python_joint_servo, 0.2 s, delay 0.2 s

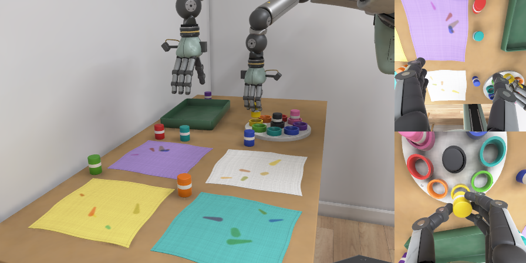R joints 103 17 -115 98 -68 9 80, 515 -69 92, 0 -1 -100, 0 100 -1, 30, tips 0 -21 144, 23 17 145, 0 27 147, -23 16 145. L joints 120 20 -132 75 -68 34 -128, 638 211 222, 0 0 -100, 0 -100 0, 126, tips 0 76 145, 23 -74 147, 0 -74 147, -23 -74 147. Torso joints 749. Base. Camera 134 1188 443, 43 -84 -33, -90 -44 -4
right.servo_j([1.792, 0.302, -2.006, 1.709, -1.182, 0.157, 1.389])
right.gripper.move(0.030)
right.move_thumb(0.000, -0.021, 0.144)
right.move_index(0.023, 0.017, 0.145)
right.move_middle(0.000, 0.027, 0.147)
right.move_ring(-0.023, 0.016, 0.145)
left.servo_j([2.093, 0.352, -2.295, 1.316, -1.180, 0.599, -2.239])
left.gripper.move(0.126)
left.move_thumb(0.000, 0.076, 0.145)
left.move_index(0.023, -0.074, 0.147)
left.move_middle(0.000, -0.074, 0.147)
left.move_ring(-0.023, -0.074, 0.147)
torso.move(0.749)
base.move(0.000, 0.000, 0.000)

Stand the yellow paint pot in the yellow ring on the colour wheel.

right.servo_j([1.781, 0.306, -2.011, 1.703, -1.173, 0.150, 1.374])
right.gripper.move(0.015)
right.move_thumb(0.000, -0.012, 0.141)
right.move_index(0.023, 0.016, 0.145)
right.move_middle(0.000, 0.012, 0.144)
left.servo_j([2.093, 0.352, -2.295, 1.317, -1.180, 0.599, -2.238])
